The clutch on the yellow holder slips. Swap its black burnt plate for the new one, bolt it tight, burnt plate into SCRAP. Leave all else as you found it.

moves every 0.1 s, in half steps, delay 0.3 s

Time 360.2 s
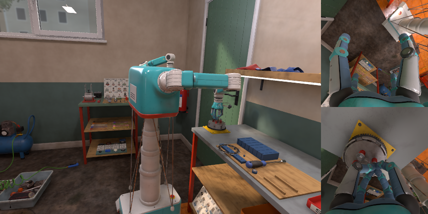C514 R611596550500600500401500515000t500494619i508500620m500506619r493500620e602521482 L525538645501600500537499407126t500573623i573500623m500427623r427500623e465507679

R500506500500610500500t500521483i466500468m500469470r533500468
R498506501500602500500
R498506501501564502500
Ri467500468r532500469
R498506501500504500500
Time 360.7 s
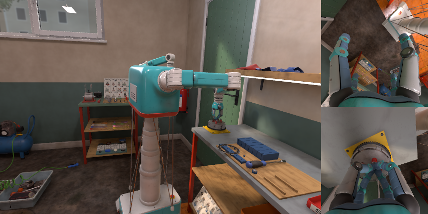C514 R611596550501600500462500592000t500494619i508500621m500506620r493500620e602521482 L525538645501600500537499407126t500573623i573500623m500427623r427500623e465507679

Rt500521484i467500469m500470471
hold
Rt500520484i468500470m500470472r531500470
R498504501t500514490i474500479m500477481r525500480
R498500501t500502499i491500495m500493496r508500495
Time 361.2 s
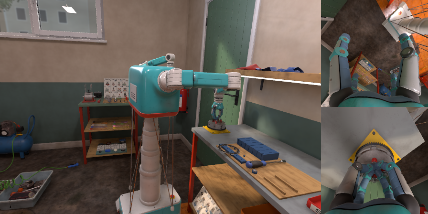C514 R611596550500600500480500598000t500494619i508500621m500506620r493500620e602521482 L525538645501600500537499407126t500573623i573500623m500427623r427500623e465507679

Rt500492504i505500502m500507503r494500502
R498498499500494500500t500490504i507500503m500509504r492500503
R498498499500454500500t500491504i508500503
R499500498500412500500t500493503m500505502r496500502
R500498500500396500500t500499500i502500500
R500498500500392500500
R498498501500390500500i499500500
R498498499500392500500i499500500
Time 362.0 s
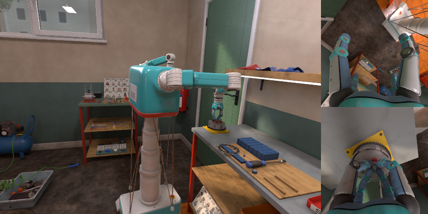C514 R611596550500600500432500573017t500484624i516500624m500515623r485500623e602521482 L526538646501600500537499407126t500573623i573500623m500427623r427500623e465507679

R498496499500392500500
R498496499500392500500
R499498498500392500500
R500498500500392500500
R500496500500392500500
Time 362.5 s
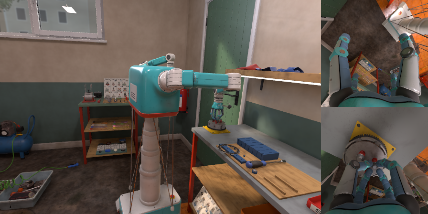C514 R611596550500600500402500478016t500485623i515500623m500515623r485500624e602522482 L526538646501600500537499407126t500573623i573500623m500427623r427500623e465507679

R498496501500392500500
R498498499500390500500
R498498499500390500500
R498496501502392499500
R500496500502392499500
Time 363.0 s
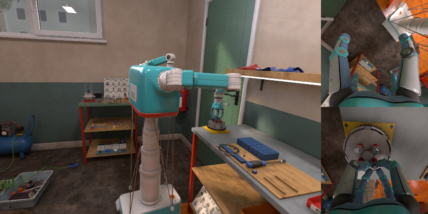C514 R611596550500600499479499402016t500485623i515500623m500515623r485500624e602522482 L526538646501600500537499407126t500573623i573500623m500427623r427500623e465507679

R499498498500392500500
R499498498500392500500
R498498501500390500500
R498498501500390500500
R498498501500392500500
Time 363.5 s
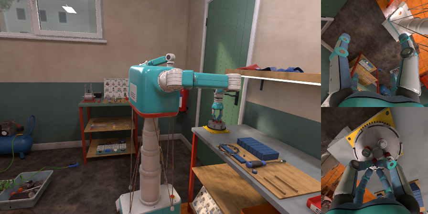C514 R611596550500600500566500424016t500485623i515500623m500515623r485500624e602522482 L526538646501600500537499407126t500573623i573500623m500427623r427500623e465507679

R499498498500392500500
R499496498500392500500
R498496501500392500500
R498498501500392500500
R499498498500390500500
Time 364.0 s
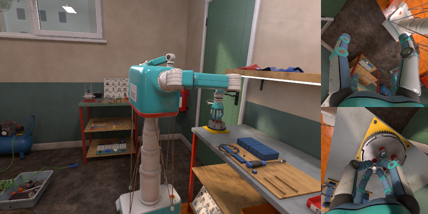C514 R611596550500600500598500518016t500485623i515500623m500515623r485500624e602523481 L526538646501600500537499407126t500573623i573500623m500427623r427500623e465507679

R499498498500390500500
R498498501500398500500
R498498501500438500500
hold
R499496498500496500500
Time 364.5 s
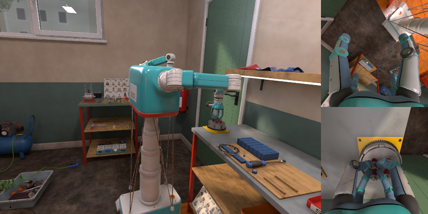C514 R611596550500600500536500593016t500485623i515500623m500515623r485500624e602523482 L526538645501600500537499407126t500573623i573500623m500427623r427500623e465507679

hold
hold
R498502501t500503501i496500500m500496500r505500500
R498506501500508500500t500503499i493500497m500493497r508500497
R498504499500548500500t500514492i478500487m500478487r523500486
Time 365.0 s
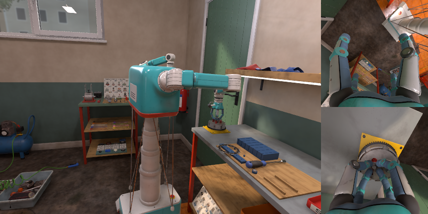C514 R611596550499600500527500596016t500485623i515500623m500515623r485500624e602523482 L526538646501600500537499407126t500573623i573500623m500427623r427500623e465507679

R498502499500588500500t500504498i495500498m500495498r506500497e501496502
R498502499500604500500t500505498i492500496m500493497r509500496
R498500499500608500500t500506498i491500496m500492496r510500495
R498500499500610500500t500507497i490500495m500491495r511500494
R498502499498608501500t500508496i489500494m500490494r513500493
